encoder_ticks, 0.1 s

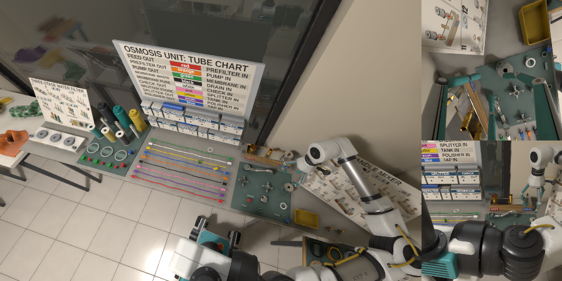R joints 94 58 -83 97 -90 97 81, 532 -273 103, 1 0 -100, -74 67 -1, 61, tips 0 -37 200, 32 18 199, -32 19 199. Torso joints 308. Base. Camera 101 16 971, 47 19 -86, 36 -93 -1
3116,2712,1106,3148,1024,3151,2966,61,0,-37,200,32,18,199,-32,19,199,308,0,0,2048

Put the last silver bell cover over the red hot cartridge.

3086,2769,1103,3230,1020,3128,3018,62,0,-38,200,32,19,199,-33,19,199,308,0,0,2048
